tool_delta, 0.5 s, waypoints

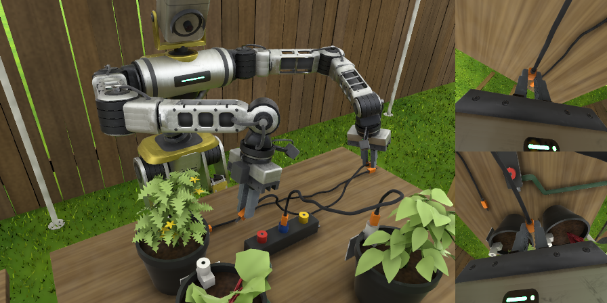R 36 461 542, -14 98 -13, 59 -2 -81, 14. L 442 555 872, 27 96 9, -76 15 63, 14. Base. Camera 668, 0 51 86, 100 1 0

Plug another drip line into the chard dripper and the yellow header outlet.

R410540445499550503486 L645538428495541462486
